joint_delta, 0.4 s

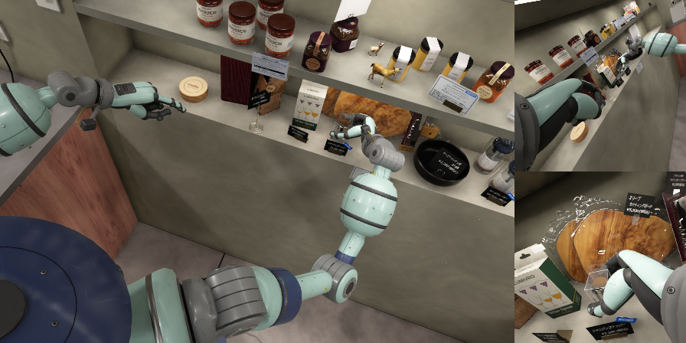R joints 4 47 51 90 -121 71 -139, 473 -688 48, 69 42 -58, 52 -85 0, 58, tips 15 10 124, 21 83 126, 4 84 125, -12 85 122. L joints 100 11 -84 81 110 -44 -13, 532 -187 162, 4 -33 -94, -16 93 -34, 0, tips 33 -78 94, 29 -110 122, 5 -40 64, -10 -38 59. Torso joints 407. Camera -118 -163 863, 51 -24 -82, -33 -94 7

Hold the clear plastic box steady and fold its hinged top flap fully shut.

R491519530489520520487499t500500500i500500500m500500500r500501500 L500500500500500500501500t500500500i499500499m500500500r500501500
